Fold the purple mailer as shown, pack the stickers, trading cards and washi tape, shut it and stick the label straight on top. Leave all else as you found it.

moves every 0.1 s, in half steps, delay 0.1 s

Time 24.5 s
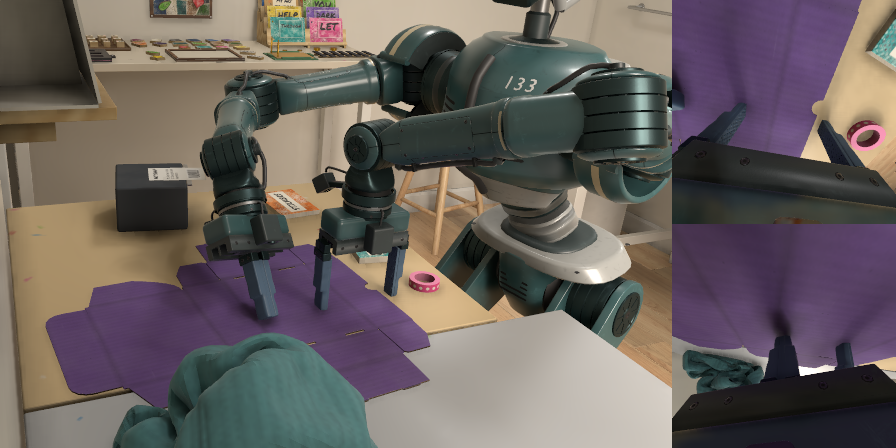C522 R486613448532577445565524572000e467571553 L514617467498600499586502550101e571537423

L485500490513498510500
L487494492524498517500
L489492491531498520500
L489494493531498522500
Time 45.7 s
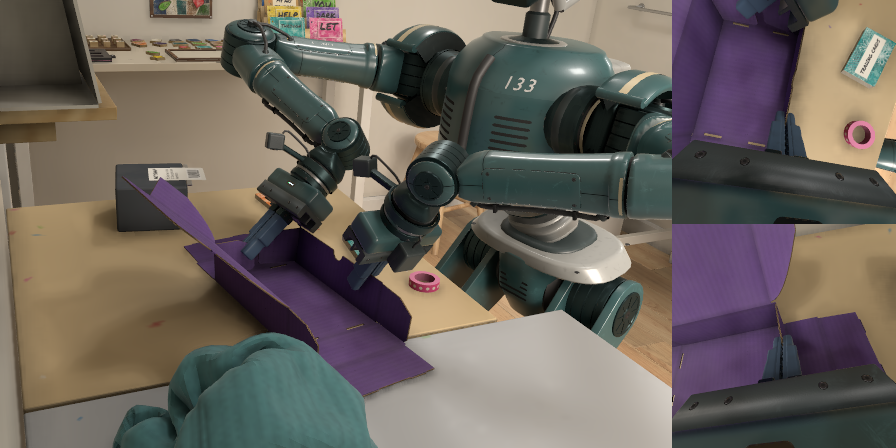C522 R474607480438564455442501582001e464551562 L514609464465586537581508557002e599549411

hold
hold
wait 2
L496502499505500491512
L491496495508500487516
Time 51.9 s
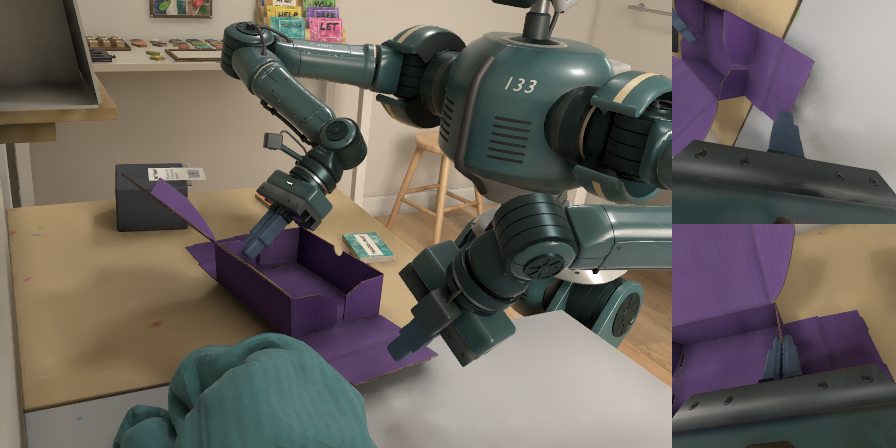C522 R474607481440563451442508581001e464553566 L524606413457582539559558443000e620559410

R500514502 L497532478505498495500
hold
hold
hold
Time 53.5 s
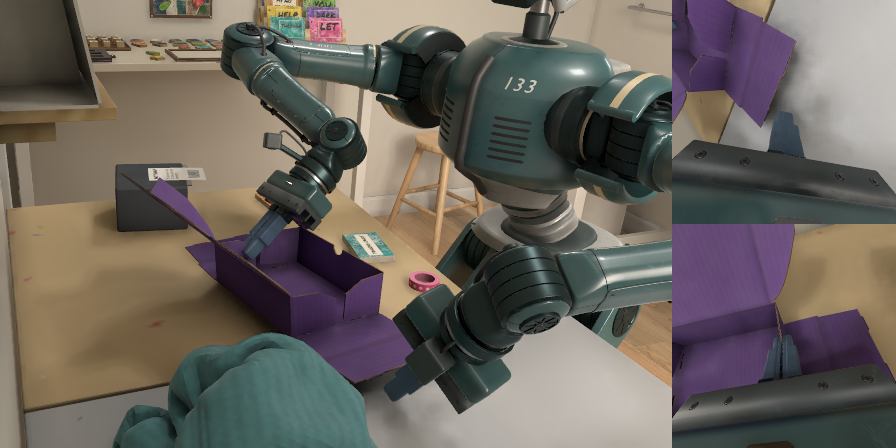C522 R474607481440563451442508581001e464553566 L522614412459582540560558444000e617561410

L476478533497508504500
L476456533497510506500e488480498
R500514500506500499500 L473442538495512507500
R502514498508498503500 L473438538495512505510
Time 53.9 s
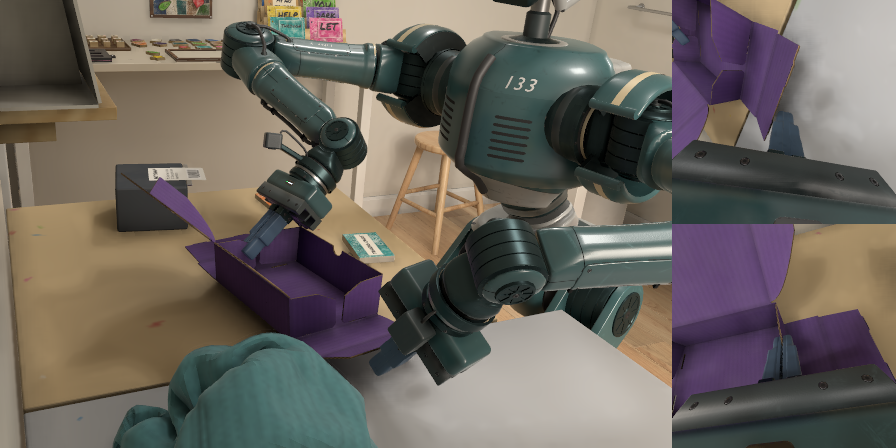C522 R474607481440564452442507581001e464552566 L518608418458581540554558439000e615560410

R502514498511498505500 L471446542495510505509
R502514498510500503500 L466456547497508504520
R500514500508500501500 L471476538498506502500
R500514500 L481494525500502500526
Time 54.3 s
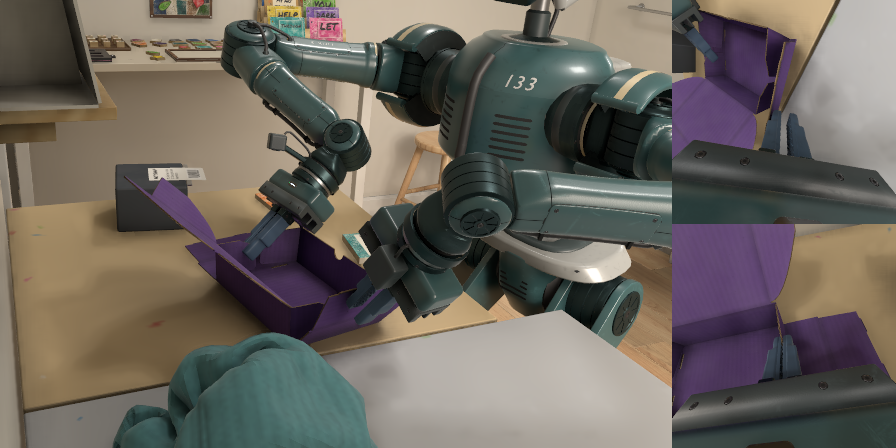C522 R474607481437564455442501582001e464551562 L511597428459582540548557433019e609555410

L488508518
L488516516500500500522
L488522516
L488522516500500500517
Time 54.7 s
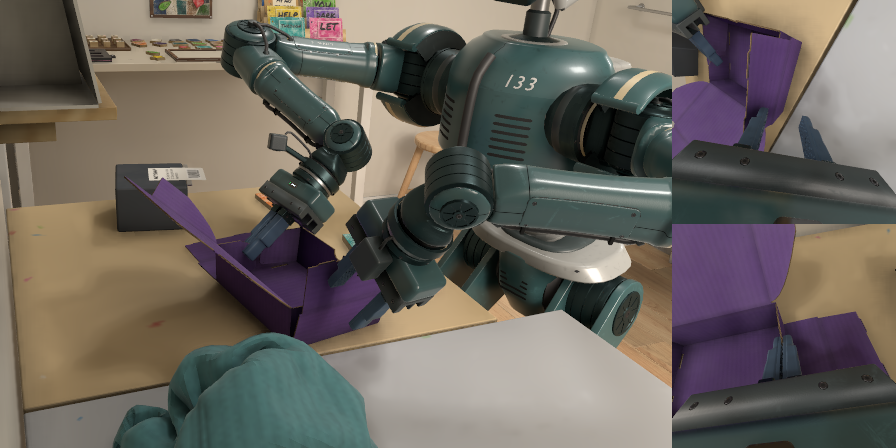C522 R474607481437564455442501582001e464551562 L509599431459582540548557433049e607556410

L486518518
L483514522500500500491
L479510527e482492502
Re502500498 L480506529498498500481e480492501
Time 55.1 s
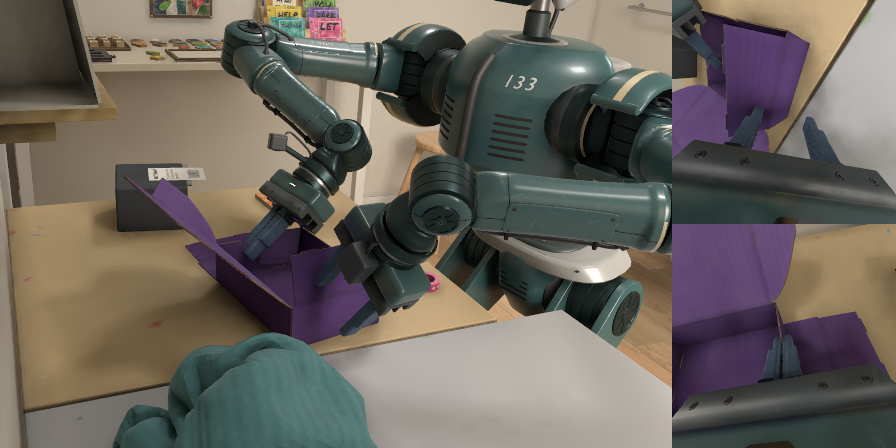C522 R474607481437564455442501582001e464551562 L506602436458581540548557433053e604557410

L479504527491494505500e488492502
L481506525483488510489e498488500
L486508518473486510500e496476503
L495514507466486504503
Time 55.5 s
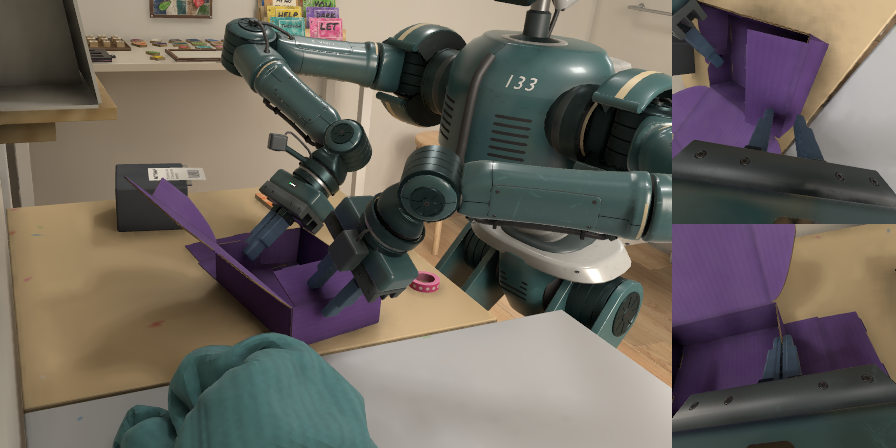C522 R475607481437564455442501582001e465550562 L502603441452583530549554431030e602555410

L496520503464488501500
L496522503464492499500
L496528503461494497500
L498534500461494495500
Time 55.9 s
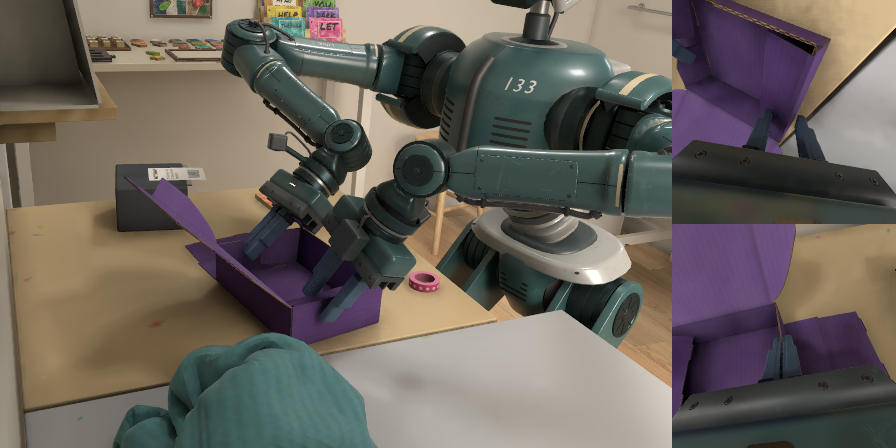C522 R475607481437564455442501582001e465551562 L501607442451587504554534423033e598549411

L498536500461494495500
L498534498463496493500
L500524498465498495500
L500512498469498496489
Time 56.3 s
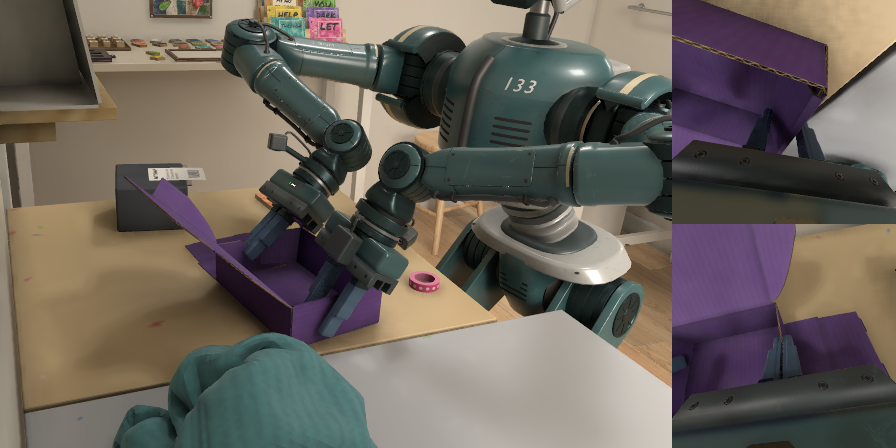C522 R475607481437564455442501582001e465551562 L501613442455586478558510419033e588547414

L501502496480498501500
L503498492491500505468
L507496489493500511500
L505496489490500513500
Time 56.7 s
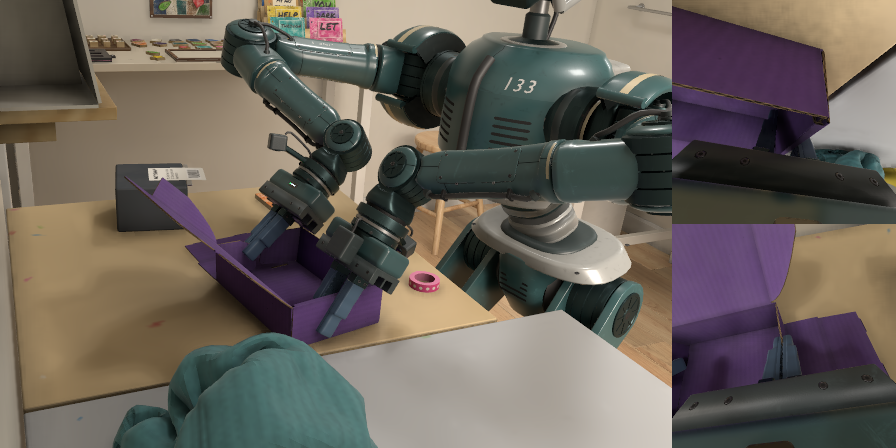C522 R475607481437564455442501582001e465551562 L502614441452581466558501419009e585546415

L501498496
hold
hold
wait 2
L500502500492498513509
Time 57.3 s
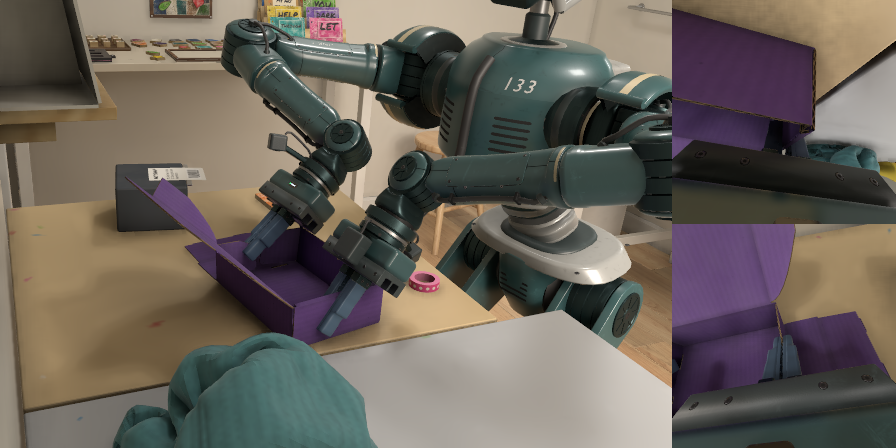C522 R475607480438564455442501581001e465551562 L502613440449578464558500419006e585547414

L502508502485498522500
L504526501486500518500
L504542503495500507500
L504546503
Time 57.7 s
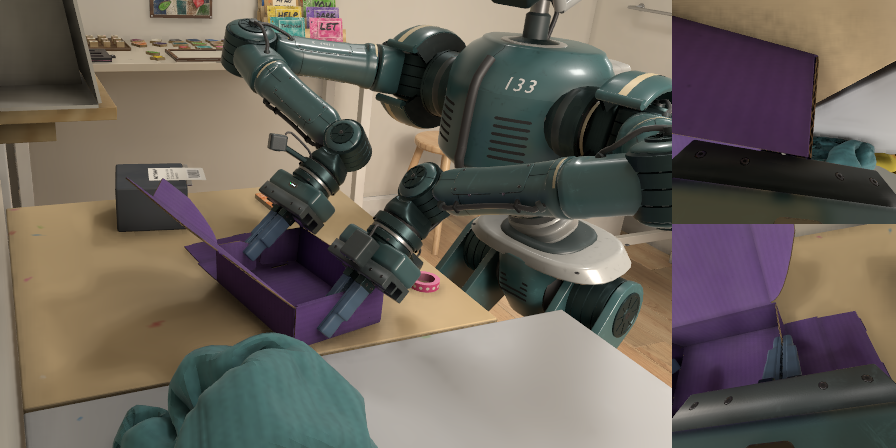C522 R475607480438564455442501581001e465551562 L502614440442570458559500419007e585549414

L504540503498500502490
R498510500 L504522501
R498508502504502497500 L502504502497502504500
R499506506504508497500 L492500501497508504500
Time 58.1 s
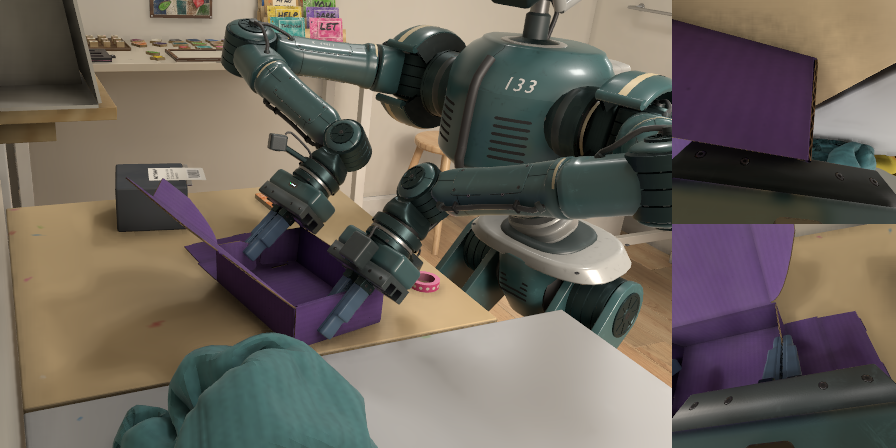C522 R475607480438564455442501581001e465551562 L503614440443572459559500419006e585549414

R500506512504516499500 L480498499497516504500
R498506516504524499500 L465498495497526506500
R500506518504528497500 L459500493497530506500
R500506516504526497500 L461500495497528504500e504494499
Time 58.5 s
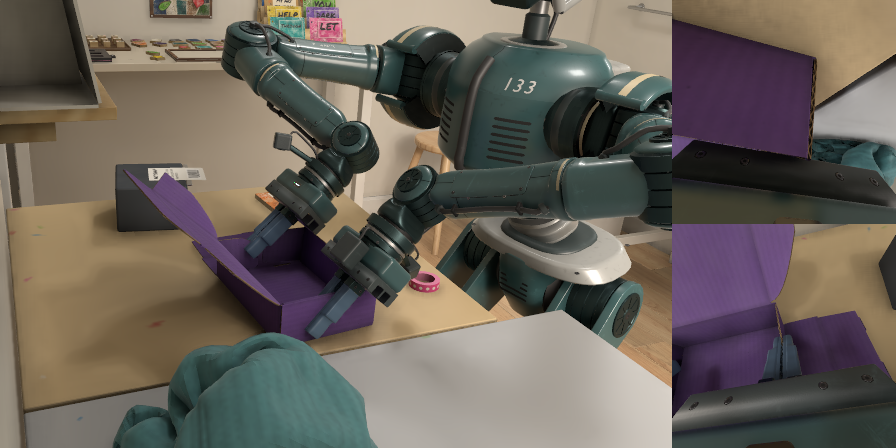C522 R475607483432563463452501588001e465551559 L498614440439572466548500413006e586549414

R501506510504522497513 L469500496497522506500
R502506500504514497500 L482500498
R505496491504506497515 L494502499499506504500
R507460495
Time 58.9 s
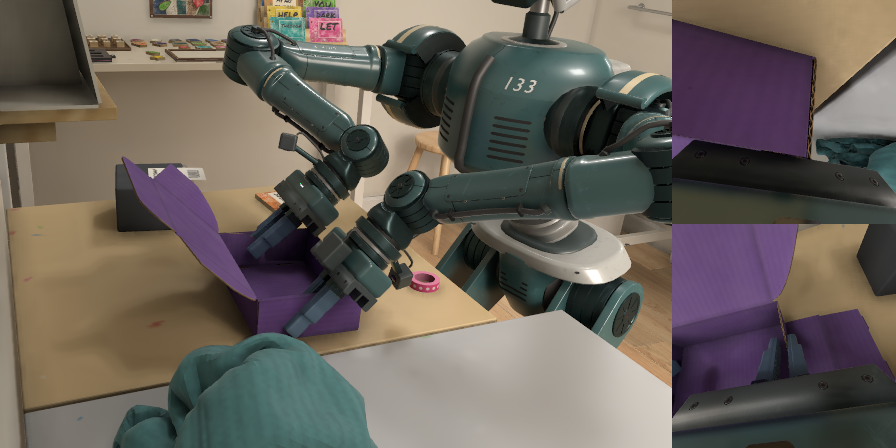C522 R476608484429564472464501593017e467552554 L493614440434570474537500407006e586548414

R507422505501500496500 L499504496498500502500
R503428526496498484500
R502454544490496469500
R491484556487498461500
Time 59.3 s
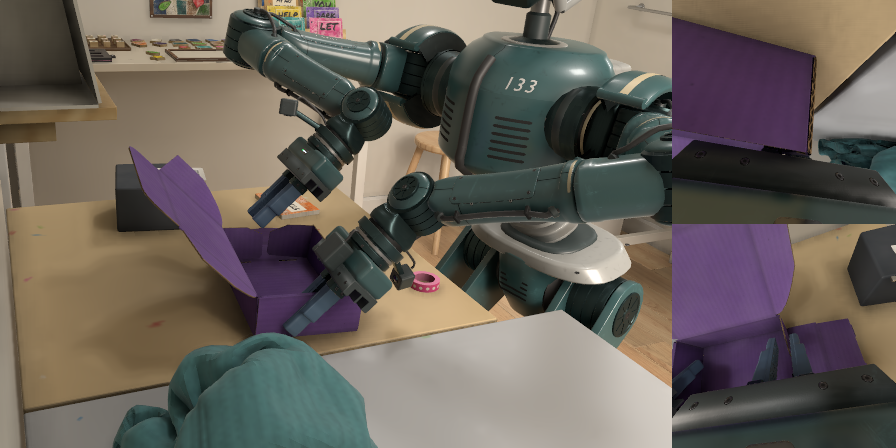C522 R477595487434569471464505593018e466546558 L492613440432570476535502406006e588548413

R486494558487498461482
R482504561487498461500
R480510563487498461500
R480514563487496463500
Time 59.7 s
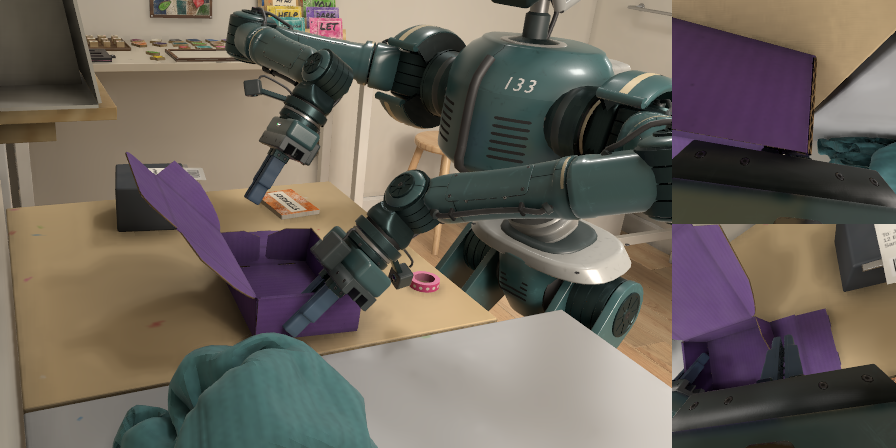C522 R473594500456582462466524591000e463549585 L492613440434570474536500407006e587547414

R480518561485496464500
R481526557485498462500 L500508498504498503500
R483532555487498461500 L502508498507498505500
R486536548487498463500 L502508498509498507500
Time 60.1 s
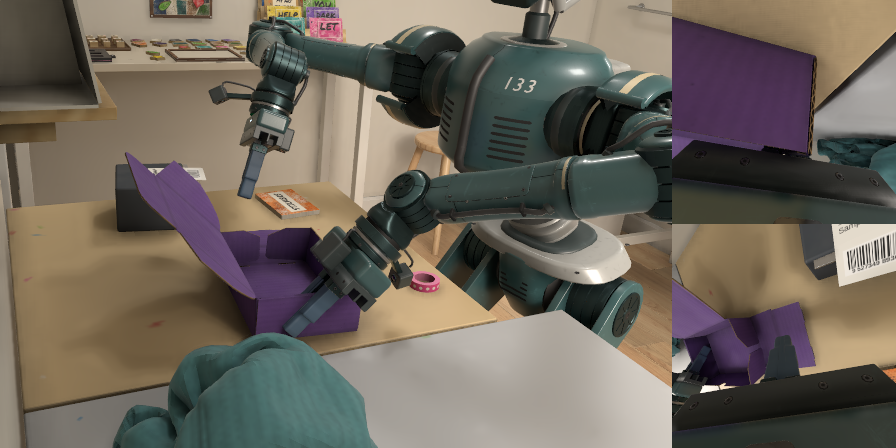C522 R469600515484586452474543586000e472557616 L493613439433570476536503407006e588548414

R491538541487498463500 L500508498509500507500
R496538529487498463500 L500508498507500505500
R498532518487498465500
R501520510493498479500
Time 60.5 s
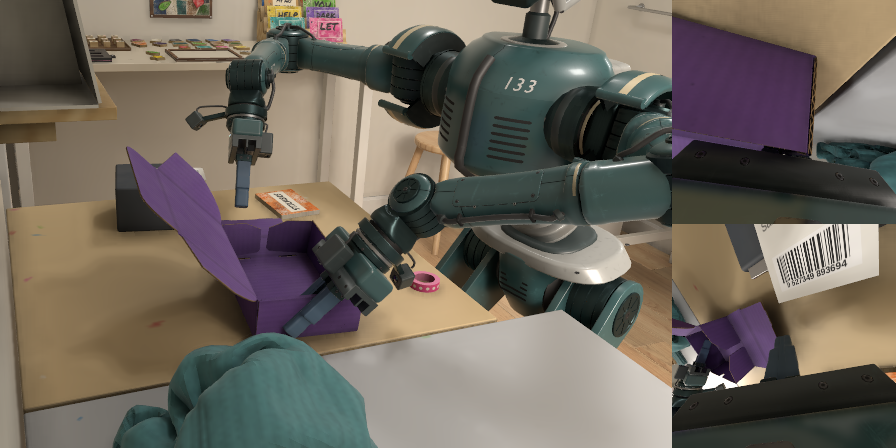C522 R468607521508582444485557581000e478561626 L493613439432570480536508407006e590549413

hold
hold
hold
hold
R503518496
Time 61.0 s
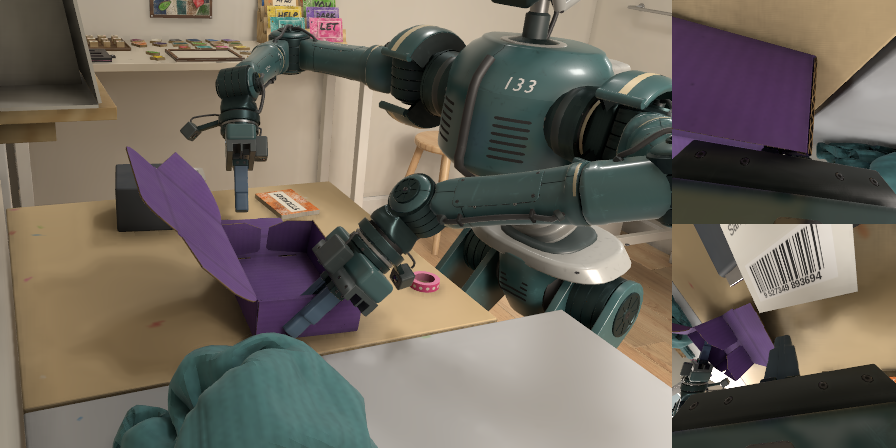C522 R468608522511582443487558580000e479561626 L493613439432570480536508407006e590549413

R509534491
R512528480500496502500
R512502468499494504500
R511466458499490506500
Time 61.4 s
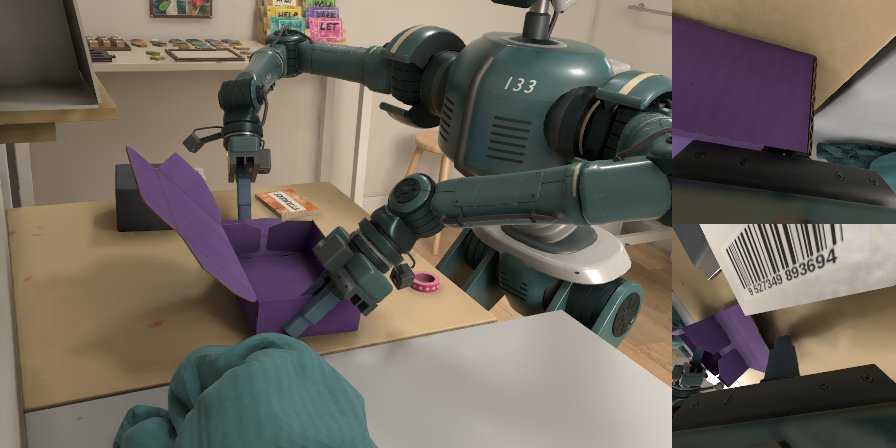C522 R470613519511582443485558580000e477562625 L493613439432570479536508407006e590549413

R508436455499488508500e473482463
R505422445497486508500e471476451
R500426437497486510500e468476440
R502442435499490506500e470476437
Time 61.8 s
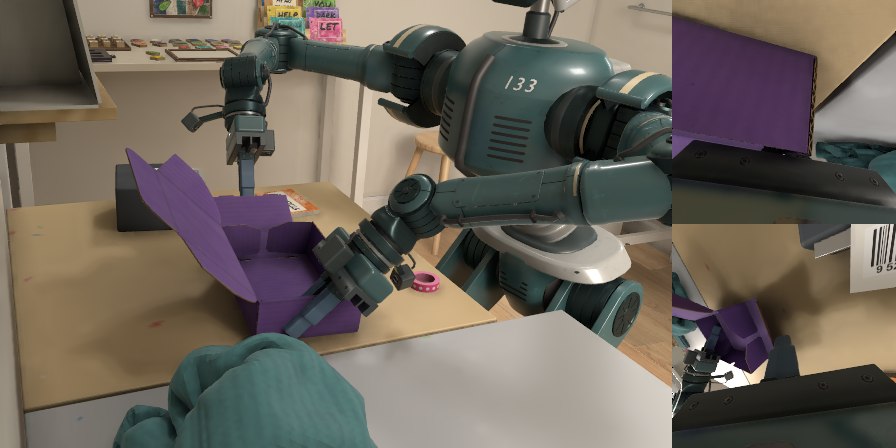C522 R471600509511582443474558578000e472559617 L493613439432570479536507407006e590548413

R509466442499496504500e477482445
R512516486500498502500
R510562529
R509588535
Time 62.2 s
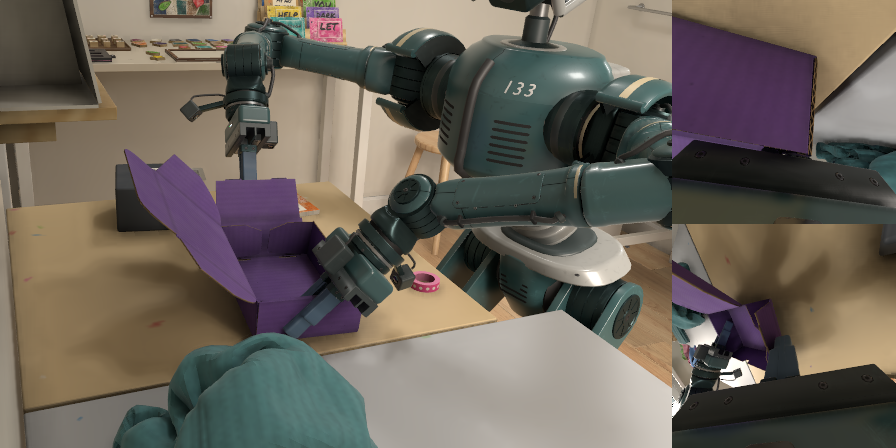C522 R474600503511582444470557577000e469558609 L493613439432570479536507407006e590549413

R508586513
R505560489
R499528476
R496500472
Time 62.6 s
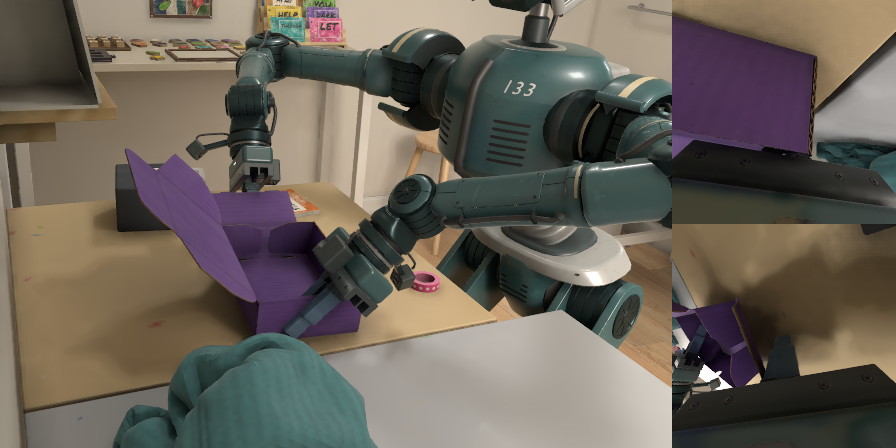C522 R474612503511582443470557576000e468562609 L493613439432570479536507407006e590549413

R493482475500500500510
R493472475500500500508 L500508502496498501500
R493474475500500500517 L500508502492498499500
R493476477 L499506504490498499500
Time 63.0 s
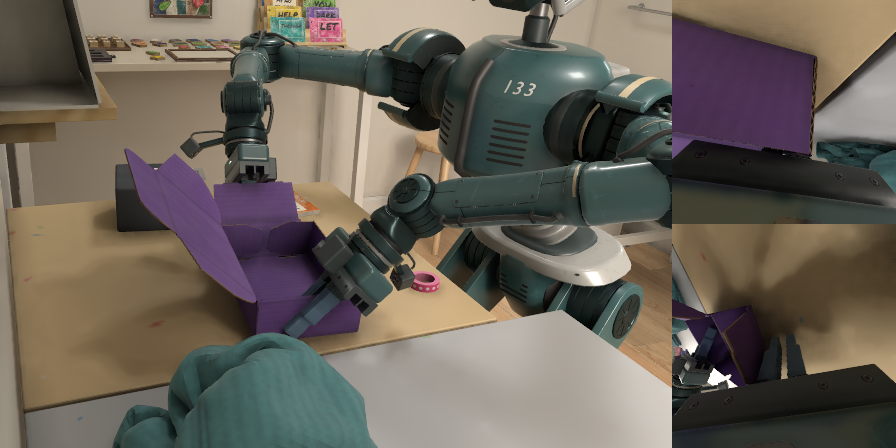C522 R473608498511582444470557576007e467562605 L493613439432570478536505407006e590549413

R491478481500500500523 L501506504490498499500
R494478483
R495476480498500500518 L500508502
R503478475
